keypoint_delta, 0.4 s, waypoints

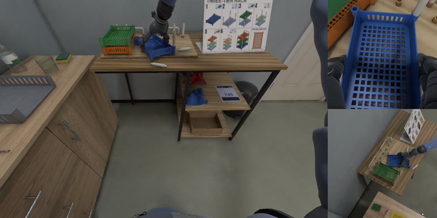R -64 324 893, -29 81 51, 87 0 49, 146, tips 0 -85 177, 15 83 179, -15 84 178. Base. Camera 380, 0 72 69, 100 0 0

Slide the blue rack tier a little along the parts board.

R488494508521500535513500482t500528505i500477504m500479505 B500500500
